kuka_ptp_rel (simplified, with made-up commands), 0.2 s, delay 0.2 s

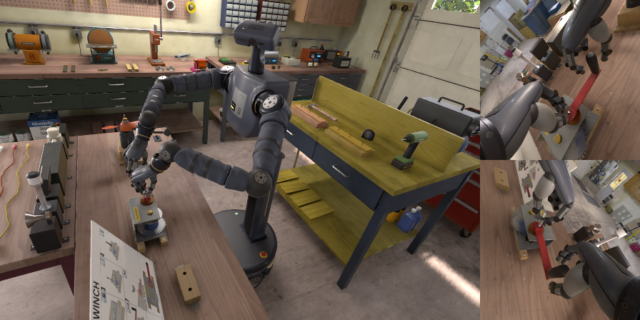R joints 80 17 -94 84 -117 49 -148, 583 60 143, 0 0 -100, 71 70 0, 46, tips 15 17 124, 24 77 125, 6 77 125, -9 40 66, -22 39 59. L joints 49 47 -50 100 58 -66 12, 583 202 153, -1 0 -100, -87 50 0, 11, tips 15 -32 124, 24 -58 126, 7 -58 126, -10 -43 56, -22 -42 51. Torso joints 760. Base. Camera 678 1021 821, -43 -73 -54, -89 45 11

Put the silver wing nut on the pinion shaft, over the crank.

R: PTP_REL {A1 -0.04, A2 0.22, A3 -0.06, A4 0.26, A5 0.31, A6 -0.18, A7 -0.60}
R: GRIP(36.8)
R: SET_thumb({thumb_x -0.3, thumb_y 4.2, thumb_z -0.6})
R: SET_index({index_x 0.0, index_y -5.1, index_z 0.0})
R: SET_middle({middle_x 0.0, middle_y -4.2, middle_z 0.0})
L: PTP_REL {A1 -0.07, A2 -0.10, A3 -0.05, A4 -0.20, A5 -0.07, A6 0.14, A7 -0.10}
L: GRIP(0.0)
